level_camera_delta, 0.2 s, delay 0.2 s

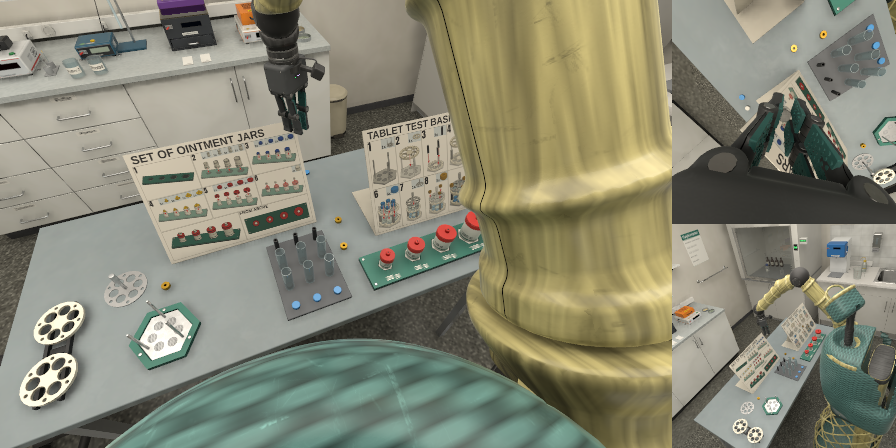R -98 420 650, 6 100 -3, -51 0 -86, 13. Base. Head -20 51. Camera 1602, 0 78 63, 100 0 0

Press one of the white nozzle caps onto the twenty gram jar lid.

R570533434499508499487 B500500500
